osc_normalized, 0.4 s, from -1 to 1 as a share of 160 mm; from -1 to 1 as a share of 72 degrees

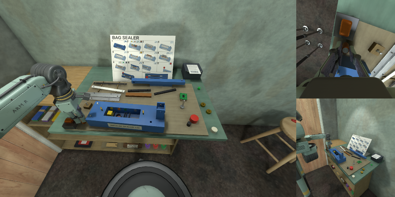R 562 310 55, 0 1 -100, 98 21 0, 19. Base. Camera 236 -3 520, 69 -2 -73, -4 -100 0

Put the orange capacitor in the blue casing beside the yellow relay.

[0.003, -0.004, 0.102, 0.000, 0.000, -0.007, 0.77, 0.000, 0.000, 0.000]
